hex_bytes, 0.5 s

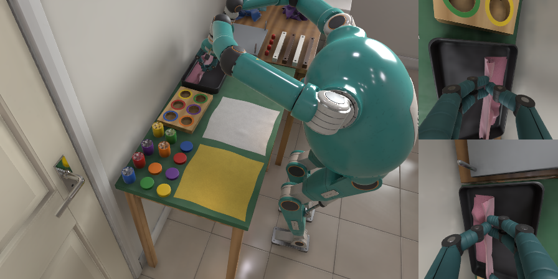R 41 928 1359, -30 95 10, 90 31 -31, 0, tips 0 -3 141, 12 6 144, -12 5 144. L -13 931 1214, -29 95 11, -90 -31 31, 0, tips 0 4 142, 12 -6 145, -12 -6 144. Base. Camera 1009, 1 76 65, 100 -1 0

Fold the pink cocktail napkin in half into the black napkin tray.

7FA9608C76C77F5803FFF8008008008008008008008008007FA6A38BA949810806FFF800800800800800800800800800800800800
